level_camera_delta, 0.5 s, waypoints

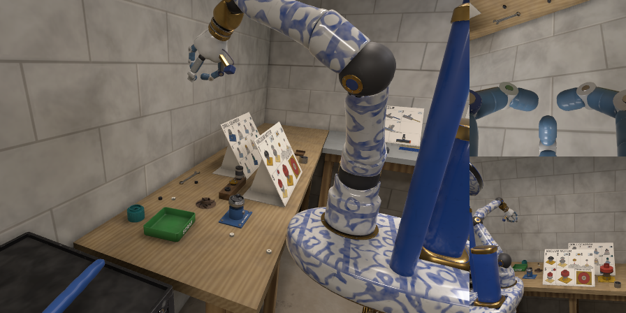R -110 43 827, -45 73 51, -89 -31 -34, 21, tips 0 -19 132, 16 9 133, -16 10 133. Base. Camera 1416, 1 32 95, 100 -3 0

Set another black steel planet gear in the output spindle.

R576499519484504493501t500501500i500500500m500500500 B500500500
